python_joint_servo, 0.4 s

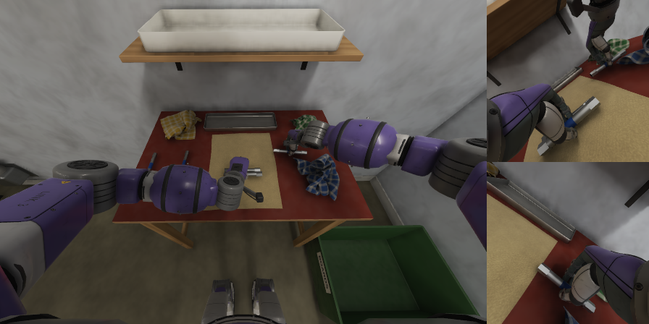R joints 75 44 -94 86 34 -46 67, 545 -200 30, 0 0 -100, 100 0 0, 14, tips 15 30 125, 21 60 125, 4 59 126, -13 55 122. L joints 64 27 -102 107 -8 -74 97, 430 0 27, 29 -4 -96, -95 13 -29, 16, tips 15 -28 125, 21 -61 125, 4 -58 126, -13 -58 121. Torso joints 522. Base. Head 0 54. Camera 97 0 568, 58 0 -81, 0 -100 0
right.servo_j([1.311, 0.759, -1.632, 1.493, 0.600, -0.804, 1.176])
right.gripper.move(0.014)
right.move_thumb(0.015, 0.030, 0.125)
right.move_index(0.021, 0.060, 0.125)
right.move_middle(0.004, 0.059, 0.126)
right.move_ring(-0.013, 0.055, 0.122)
left.servo_j([1.125, 0.473, -1.774, 1.860, -0.136, -1.288, 1.699])
left.gripper.move(0.016)
left.move_thumb(0.015, -0.028, 0.125)
left.move_index(0.021, -0.061, 0.125)
left.move_middle(0.004, -0.058, 0.126)
left.move_ring(-0.013, -0.058, 0.121)
torso.move(0.522)
base.move(0.000, 0.000, 0.000)
head.move(-0.001, 0.949)

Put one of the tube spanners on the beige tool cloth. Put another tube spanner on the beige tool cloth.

right.servo_j([1.310, 0.758, -1.633, 1.491, 0.600, -0.803, 1.175])
right.gripper.move(0.000)
right.move_thumb(0.013, 0.041, 0.122)
right.move_index(0.021, 0.055, 0.124)
right.move_middle(0.004, 0.057, 0.124)
right.move_ring(-0.013, 0.053, 0.121)
left.servo_j([1.149, 0.481, -1.798, 1.854, -0.128, -1.251, 1.705])
left.gripper.move(0.002)
left.move_thumb(0.015, -0.040, 0.122)
left.move_index(0.020, -0.055, 0.123)
left.move_middle(0.004, -0.054, 0.124)
head.move(-0.002, 0.947)
